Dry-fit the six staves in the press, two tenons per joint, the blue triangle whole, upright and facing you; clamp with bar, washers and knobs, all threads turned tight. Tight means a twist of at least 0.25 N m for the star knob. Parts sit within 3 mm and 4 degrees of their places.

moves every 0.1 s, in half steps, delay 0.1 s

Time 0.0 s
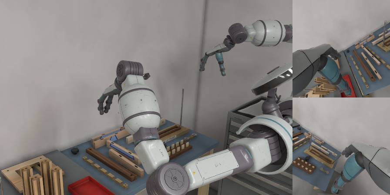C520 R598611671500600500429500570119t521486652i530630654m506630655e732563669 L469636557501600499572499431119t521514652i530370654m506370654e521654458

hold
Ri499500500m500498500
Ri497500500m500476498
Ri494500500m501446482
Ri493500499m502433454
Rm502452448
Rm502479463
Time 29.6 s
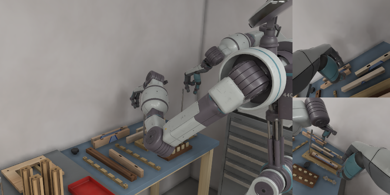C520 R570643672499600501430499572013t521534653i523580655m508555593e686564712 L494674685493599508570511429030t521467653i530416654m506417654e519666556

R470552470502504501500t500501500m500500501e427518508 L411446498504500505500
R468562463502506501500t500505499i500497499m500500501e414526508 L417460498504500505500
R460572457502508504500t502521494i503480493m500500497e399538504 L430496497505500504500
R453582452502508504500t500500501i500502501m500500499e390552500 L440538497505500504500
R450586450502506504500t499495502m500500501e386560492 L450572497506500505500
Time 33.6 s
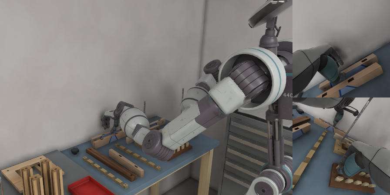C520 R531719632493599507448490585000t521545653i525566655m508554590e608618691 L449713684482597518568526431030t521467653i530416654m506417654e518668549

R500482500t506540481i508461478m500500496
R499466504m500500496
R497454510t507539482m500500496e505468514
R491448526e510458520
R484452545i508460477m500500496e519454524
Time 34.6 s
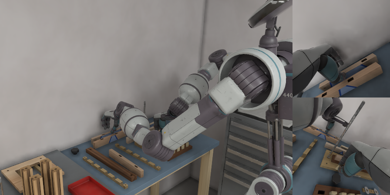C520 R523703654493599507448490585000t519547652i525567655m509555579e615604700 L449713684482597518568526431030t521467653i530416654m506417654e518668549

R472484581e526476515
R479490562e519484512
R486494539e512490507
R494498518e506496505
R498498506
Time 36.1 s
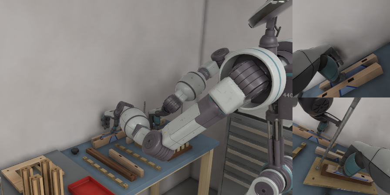C520 R517705670492599511448487584000t520547652i525567655m509556579e619602702 L449712684482597518568526431030t521467653i530416654m506417654e518668549

R501510498
hold
Rt511538481i508460478
hold
hold
R498508499500496500500e497496500
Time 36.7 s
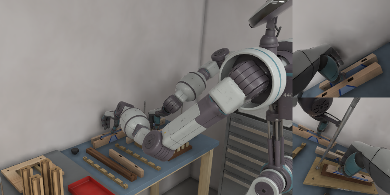C520 R517705671492599511448487584000t520547652i525567655m509556579e619602702 L450713684482597518568526431030t521467653i530416654m506417654e518668549

R498506499500494500500
R498506499498502499500
R498508496498512499500
R501508496501512498500
R504508495501504498500
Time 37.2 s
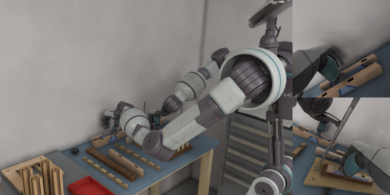C520 R517705670492599510450487585000t520547652i525567655m509556579e619602702 L450713684482597518568526431030t521467653i530416654m506417654e518669549

R503508500500492500500t512538482
R503508502498484499500
R500508503498488499500
R497508500
R500510497500502500500e492502494
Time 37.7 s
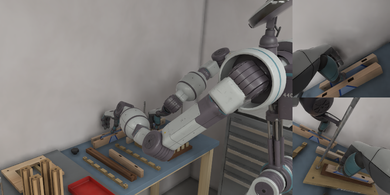C520 R517705671492599510445487583000t520547652i525567655m509556579e620602702 L449713684482597518568526431030t521467653i530416654m506417654e518668549

R501510496500506500500
R500512497500506500500
R500516497
hold
hold
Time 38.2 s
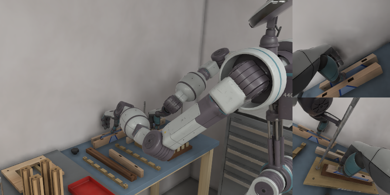C520 R517706670492599511448486584000t520547652i525567655m509556579e619602702 L450713684482597518568526431030t521467653i530416654m506417654e518668549

hold
Rt513539481
Rt510530487i506469485
R501504498t503510497i501489496
Rt500499500i500501500
R500502500
R500500500t500499500
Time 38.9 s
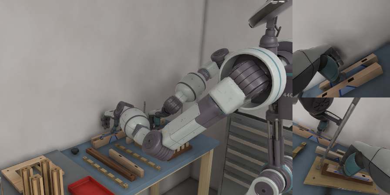C520 R517706670492599511448486584000t520546652i524569656m509556579e619603701 L449713684482597518568526431030t521467653i530416654m506417654e518668549

R500488500i500500499
R500478500t501498499i500502499
R500470500t501494500i499508499m500499503
R501472498t502492500i499508499m500498505e499478504
R500482500t501495501i499505500m500499509e498482503
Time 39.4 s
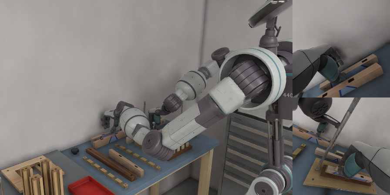C520 R517702670492599511448486584001t520543652i524572655m509556579e620601702 L449712684482597518568526431030t521467653i530416654m506417654e518668549

Rt501500501m500501506e497494500
Ri500499501m500500504
Rm500500503
Ri500499500m500500503
Rm500500503
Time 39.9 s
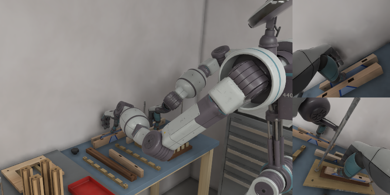C520 R517700670492599511448487584006t521539653i524577655m509554589e620598703 L449712684482597518568526431030t521467653i530416654m506417654e518668549

Rt502518496i505481493
Rt502518497
Ri504485494
hold
Ri501492496
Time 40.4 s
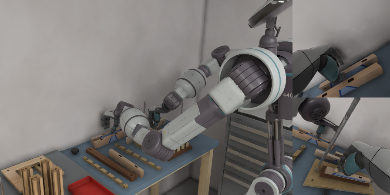C520 R517700670492599511448487584000t523550653i529565651m509554591e620598703 L449713684482597518568526431030t521467653i530416654m506417654e518668549

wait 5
R506510502
R510520503
R509526502
R503524502
R502528501i499489495
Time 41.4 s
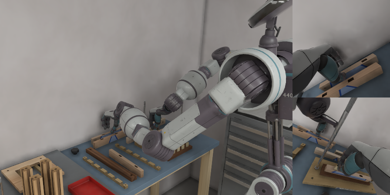C520 R518703671492599511448487584000t523551653i530565651m509554591e620601703 L449713684482597518568526431030t521467653i530416654m506417654e518668549

R503534500500500497500i499482491
R502534501i499478488e492514494
R502530501t502510496i499478487e492510494
R504530501t504517493i499478487
Rt506524489i499478487
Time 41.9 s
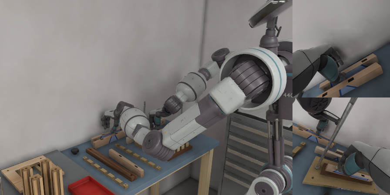C520 R518706671492599511448486584000t522549653i529563650m509554591e620602702 L449712684482597518568526431030t521467653i530416654m506417654e518668549

Rt506530485i498478486
Rt507532484
R503528500t505522490i498483491
R503526500t502505498i500494497
R502522501t500496501i501500501
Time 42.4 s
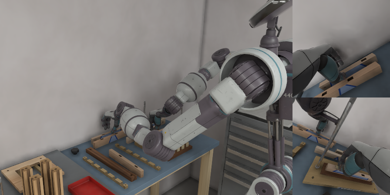C520 R518706671491599511448486585000t521554650i531565650m509554591e620603702 L450713684482597518568526431030t521467653i530416654m506417654e518668549

R502516501t500495501i501501501
R502510501t501495501i501502501
R501506498t501497500
R501502498t501496500i500505501
R501496498t501497500i499503501
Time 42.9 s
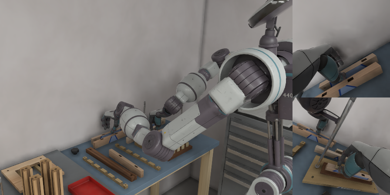C520 R518707671492599511448487585000t521547651i533568651m509554591e620603702 L449713684482597518568526431030t521467653i530416654m506417654e518669549

Rt501498500
R500494500t501500500i499500500
R503488500t500496501i496504502m500500501
R516478502t500495501i495506502e516480509
R535470506498502499500t500495501m500500501e530472517
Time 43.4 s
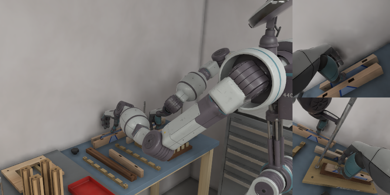C520 R519705671492599511448487584000t522544651i531572652m509554591e621602702 L449712684482597518568526431030t521467653i530416654m506417654e518668549

R562470514497502498500t500497501i497503501m500500501e554470525
R584476518495502496500i497501501e574474531
R599482522494502495500i497501501e590476533
R604484521494502495500e597478530
R606484522494502495500e600478527
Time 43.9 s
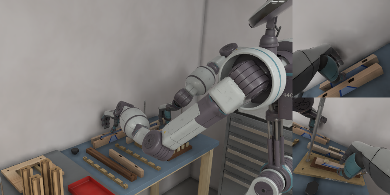C520 R536697674494600508449490585007t522539653i524578655m509554593e636595709 L449712684482597519568526431030t521467653i530416654m506417654e518668549

R606484522494502495500e603478522
R606486522494502495500e608478516
R603484522494504495500e610478510
R599486522494504495500e606478505
R591490518494502495500e602484501
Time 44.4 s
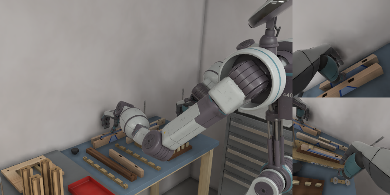C520 R563693680497600503451496587007t522539653i523578655m509554593e664589715 L449712684482597519568526431030t521467653i530416654m506417654e518668549

R569490514e580488497
R546494509497500498500
R519498504
R504502501
R500502500
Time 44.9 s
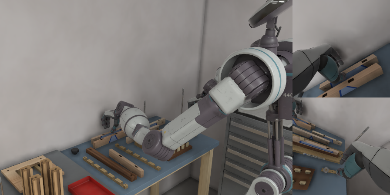C520 R579691683499600500451500587007t522539653i523578655m509554593e683586714 L449712684482597518568526431030t521467653i530416654m506417654e518668549

hold
R498500499
R490504490
R480510477
R460516457502500501500e428518503
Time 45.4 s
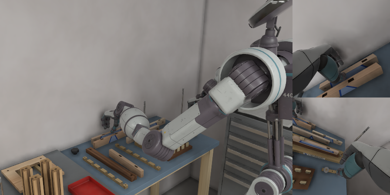C520 R579691683499600500451500587007t522539653i523578655m509554593e681586714 L449712684482597518568526431030t521467653i530416654m506417654e518668549

R443522440503498502500e399526502
R431526428506496502500e384534495
R429526424505498504500e381542488
R428524423505498504500e382542481
R429530422505498504500e384546475
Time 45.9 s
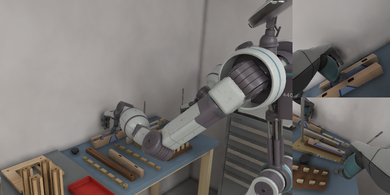C520 R564696667497600503450496587007t522539653i523578655m509554593e656594714 L449712684482597518568526431030t521467653i530416654m506418654e518668549

R428526423504496505500e387544468
R428528423504496505500e393544462
R432530427e401546458
R438532433503498502500e414544458
R454540451503498502500e436542462
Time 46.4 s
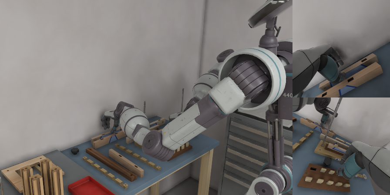C520 R545703647494600506448492585007t522539653i523578655m509554593e627605705 L449713684482597518568526431030t521467653i530416654m506417654e518668549

R471548468502498504500e460540470
R488552486e482536481
R498550496e494532488
R500540500e499524492
R499522502
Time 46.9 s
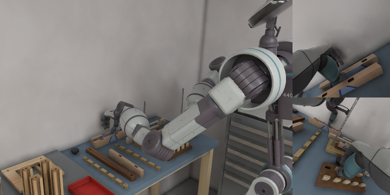C520 R538716639493599507448490585007t522539653i523578655m509554593e617615697 L449713684482597518568526431030t521467653i530416654m506417654e518668549

R500510500
hold
hold
hold
Rt500501500i500498500
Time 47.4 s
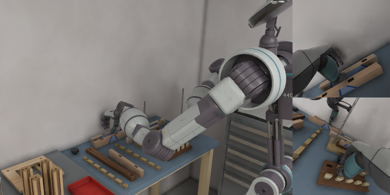C520 R538719640492599507447490584007t522539653i523578655m509554593e617617697 L449713684482597518568526431030t521467653i530416654m506417654e518668549

Rt500504500i501494500
hold
Rt500504500i501494500
Rt500504500i501494500
Ri500495500
Rt499504500i500495500
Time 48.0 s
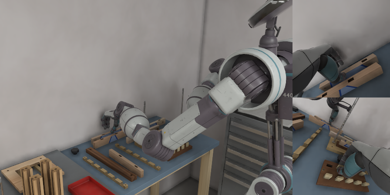C520 R538719639492599507447490584000t522543653i525571655m509554593e617617697 L449713684482597518568526431030t521467653i530416654m506417654e518668549

Rt501513495i502485494m500500498
Rt503528489i505471486m500499496
Rt506539481i509461477
Ri508462478m500500496
R500492500501500498500t507539481m500500496
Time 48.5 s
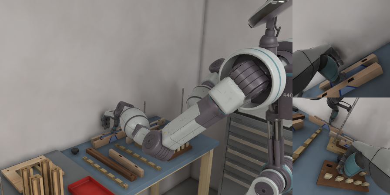C520 R538719640492599507447490584000t520546653i526566655m509554589e617617697 L449713684482597518568526431030t521467653i530416654m506417654e518668549

R502480501m500500496
R501458506i508462479m500500496e504474511
R502444514e510460517
R504436535m500500496e525448526
R508440559e545444534
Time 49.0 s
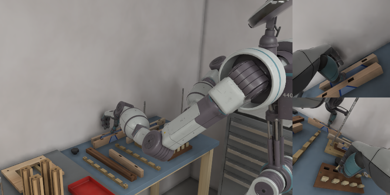C520 R538711641493599508447489584000t519547652i525567655m509554583e618612699 L449713684482597518568526431030t521467653i530416654m506417654e518668549

R512452584t509538482m500501497e564446538
R513468602e574452538
R513484610e579460534
R513494612m500501499e578466529
R513498612499500502500e575470524
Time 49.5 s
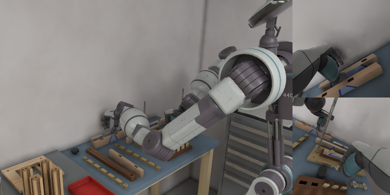C520 R541700663493599508447490584000t519547652i525567655m509555580e634599708 L449713684482597518568526431030t521467653i530416654m506417654e518668549

R514500611e573474520
R514500608e565478516
R513496600e554480511
R509500574e540488507
R506500549e525492504
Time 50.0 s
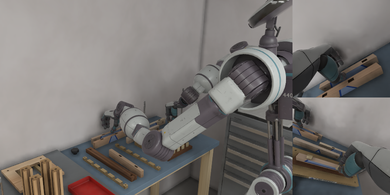C520 R544700691493600507447490585000t519547652i525567655m509556579e652593713 L449713684482597518568526431030t521467653i530416654m506417654e518668549

R502500524
Rt510538482i508462479
hold
hold
R498510496503500500500
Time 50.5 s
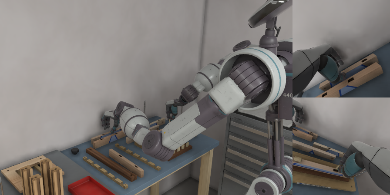C520 R545700698493599507447490585000t520547652i525567655m509556579e655591714 L449713684482597518568526431030t521467653i530416654m506417654e518668549

R495522494506500499500
R496526495506500499500
R498518499
R499514502
R500512500
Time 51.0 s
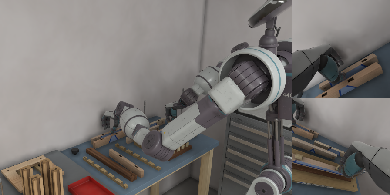C520 R544704697493599510447488584000t520547652i525567655m509556579e653595713 L449713684482597518568526431030t521467653i530416654m506417654e518668549

R500510500
R501512498t511538481
hold
R500512500
R500510500
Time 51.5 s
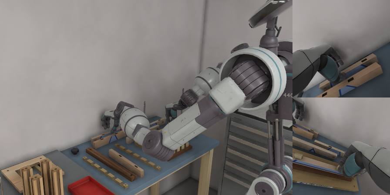C520 R544706697493599510448487584000t520547652i525567655m509556579e652596713 L450713684482597518568526431030t521467653i530416654m506417654e518668549

hold
hold
R499506502498496499500
R499508502498494499500e498494499
R498508499500502500500e491498498
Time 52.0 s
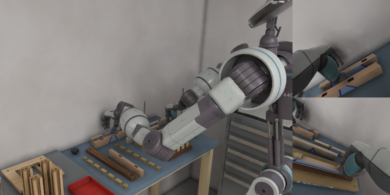C520 R544706698493599510447488584000t520547652i525567655m509556579e652596713 L449713684482597518568526431030t521467653i530416654m506417654e518668549

R500506497500512500500
R501508496500512500500
R502506497500504500500
R503506500500492500500
R503506502498484499500
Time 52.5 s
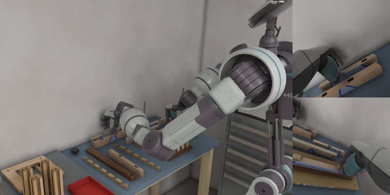C520 R544706697493599511451487586000t520547652i525567655m509556579e651596713 L449713684482597518568526431030t521467653i530416654m506417654e518668549

R500506503498488499500t512538482i508462479
R497506500
R498508499500504500500
R500508497500508500500
R501510498
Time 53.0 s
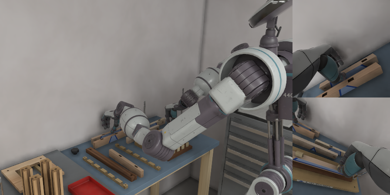C520 R544706698493599510446488583000t521547652i525567655m509556579e653596713 L449713684482597518568526431030t521467653i530416654m506417654e518668549

R501512498
R501512498
hold
hold
R500510500t509529488i506470486
R501506498t503510497i502489496
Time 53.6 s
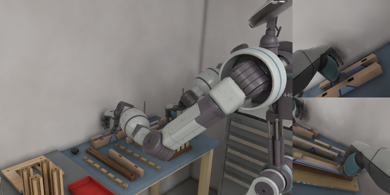C520 R544707698493599510448487584000t521547652i525567655m509556579e652597713 L449713684482597518568526431030t521467653i530416654m506417654e518668549

R501504498t500499500i500501500
R500500500e497494500
R500490500t500499500e497488500
R500478500i500500499e502484501
R500470500t501498499i500502499e506482502
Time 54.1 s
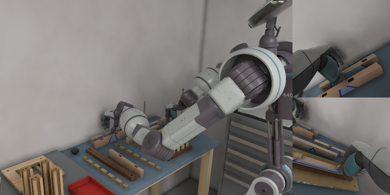C520 R544705697493599510448488584000t520544653i525570655m509556579e652596713 L449713684482597518568526431030t521467653i530416654m506417654e518668549

R500470500t501494500i499507500m500499503e506482502
R501482498t501494500i499507500m500498505
Rt500497501m500497507
Rt500500501m500500508
hold
